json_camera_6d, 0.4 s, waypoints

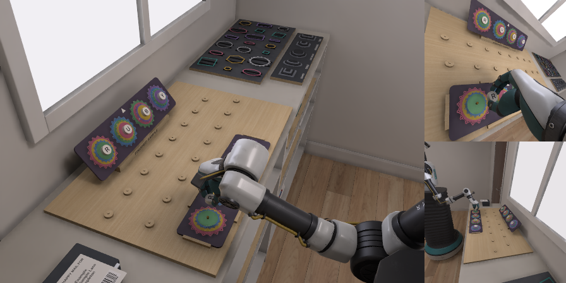R -3 136 938, -4 78 62, -50 -55 66, 21, tips 15 29 124, 24 65 125, 6 65 125, -10 43 56, -22 41 51. Base. Camera 756, 2 -79 -61
{"arm": {"position": [-0.003, 0.136, 0.938], "rotation": [-0.864, 0.286, -0.413, -0.501, -0.555, 0.664], "gripper": 0.021, "thumb": [0.015, 0.029, 0.124], "index": [0.024, 0.065, 0.125], "middle": [0.006, 0.065, 0.125], "ring": [-0.010, 0.043, 0.056], "little": [-0.022, 0.041, 0.051]}, "base": [0.000, 0.000, 0.000]}

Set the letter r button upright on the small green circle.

{"arm": {"position": [-0.004, 0.137, 0.938], "rotation": [-0.864, 0.286, -0.413, -0.501, -0.554, 0.665], "gripper": 0.006, "thumb": [0.016, 0.042, 0.120], "index": [0.023, 0.058, 0.123], "middle": [0.006, 0.059, 0.123], "ring": [-0.010, 0.043, 0.056], "little": [-0.021, 0.041, 0.051]}, "base": [0.028, 0.070, -0.093]}
